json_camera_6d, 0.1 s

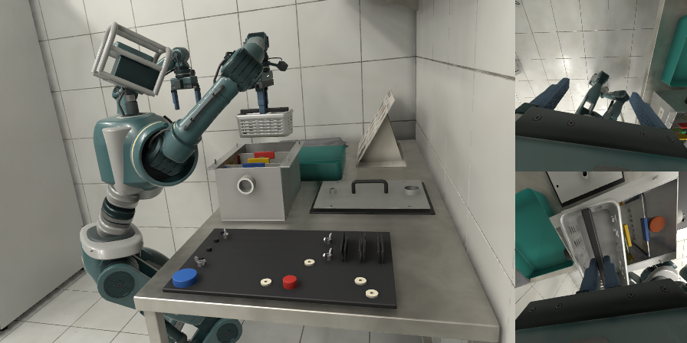R 20 -200 1283, 10 96 27, -36 29 -89, 12. L -293 -274 1658, 11 96 27, 86 5 -51, 110. Base. Camera 464, -10 -96 -27
{"right": {"position": [0.020, -0.200, 1.283], "rotation": [0.929, 0.007, -0.370, -0.356, 0.292, -0.888], "gripper": 0.012}, "left": {"position": [-0.293, -0.274, 1.658], "rotation": [0.504, -0.285, 0.815, 0.857, 0.050, -0.513], "gripper": 0.110}, "base": [0.000, 0.000, 0.000]}

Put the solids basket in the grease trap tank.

{"right": {"position": [0.020, -0.201, 1.282], "rotation": [0.929, 0.006, -0.371, -0.356, 0.294, -0.887], "gripper": 0.000}, "left": {"position": [-0.293, -0.274, 1.658], "rotation": [0.504, -0.285, 0.815, 0.857, 0.051, -0.512], "gripper": 0.110}, "base": [0.010, 0.000, 0.080]}
